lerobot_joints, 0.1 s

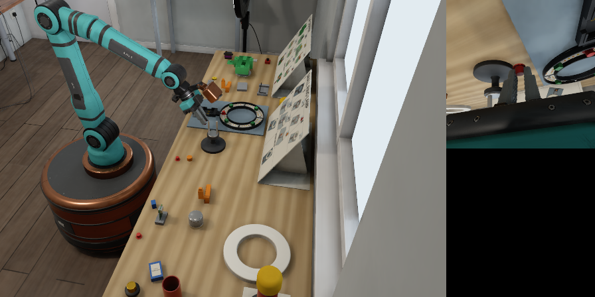R joints 29 -12 126 -2 32 3, 554 -275 62, 48 -29 -83, 51 86 0, 13. Camera 426 -1578 1029, 12 75 -65, 99 -16 0
{"j1.pos": 28.7, "j2.pos": -12.1, "j3.pos": 126.2, "j4.pos": -2.0, "j5.pos": 31.9, "j6.pos": 3.0, "grip.pos": 12}

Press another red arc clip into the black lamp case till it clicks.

{"j1.pos": 24.9, "j2.pos": -7.4, "j3.pos": 121.4, "j4.pos": -3.8, "j5.pos": 31.5, "j6.pos": 5.8, "grip.pos": 0}
